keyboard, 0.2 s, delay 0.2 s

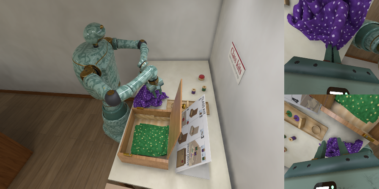R 12 740 727, 16 99 -2, -85 13 -51, 36. L -82 840 965, 0 100 -1, -99 1 16, 3. Base. Camera 959, -10 70 70, 99 14 0

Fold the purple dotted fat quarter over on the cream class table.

R> d10 f14 w26 q7 j2 L> a4 r45 w13 e1 x3
